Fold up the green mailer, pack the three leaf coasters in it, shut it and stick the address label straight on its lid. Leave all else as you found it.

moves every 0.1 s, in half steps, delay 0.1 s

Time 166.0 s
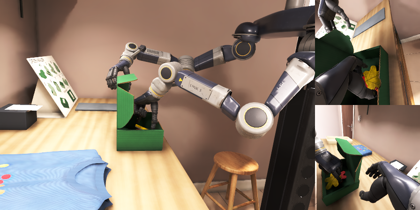C514 R463540494525587457435482426054t515513624i521582626m504581625r487582622l472584609e539516552 L492571456494599491570498429046t515493625i516410628m506456573r490460564l479461558e573545400

Lt500485498i500510500m500500497r500500497l501499497
L503504498t500495499i500499500m500500497r500500497l501499497
Lt500501499i500493499m500500497r500500497
Lt500503500i500490499m500500497r500500497l500500498
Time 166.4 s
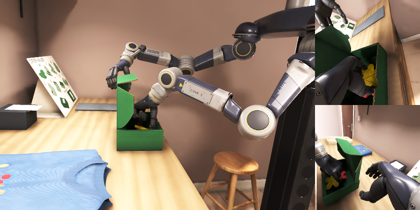C514 R463540494525587457435482426054t515513624i521582626m504581625r487582622l472584609e539516552 L491573456494599492570498429036t515487625i515416629m506456569r490460561l479460555e573545401

L503502498501500502500t500501500i500496499m500500497
L503502498505500506500t501490499i501507499m500500497r499499498l500499498
L503498498505500506500m500500497
L503498498t501489499i501509499m500499498l500499499
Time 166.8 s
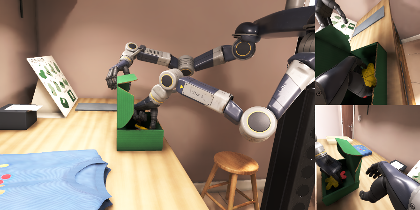C514 R463540494525587457435482426054t515513624i521582626m504581625r487582622l472584609e539516552 L491574456491599494570502429036t515485625i516414627m506456565r490459558l479459552e576547400

Lt500489499i500510499m500499498r500499499l500499499
Li500511499
Lt500488498i500511499r500499499
Lt500487498i500512499r500499499
